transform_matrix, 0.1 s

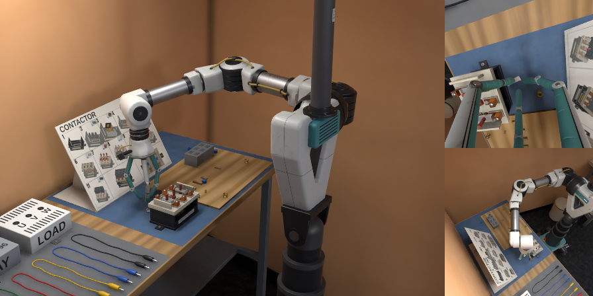R 536 80 876, -9 0 -100, 78 -62 -7, 23, tips 0 -18 199, 15 9 199, -15 8 199. Base. Camera -694 1411 1886, 52 -74 -42, -81 -58 2
matrix: 0.616 0.783 -0.089 0.536 0.786 -0.618 0.000 0.080 -0.054 -0.070 -0.996 0.876; gripper: 0.023; thumb: 0.000 -0.018 0.199; index: 0.015 0.009 0.199; middle: -0.015 0.008 0.199
base: 0.000 0.000 0.000

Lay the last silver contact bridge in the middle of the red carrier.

matrix: 0.625 0.776 -0.087 0.536 0.779 -0.627 0.004 0.080 -0.052 -0.070 -0.996 0.873; gripper: 0.022; thumb: 0.000 -0.019 0.199; index: 0.016 0.009 0.199
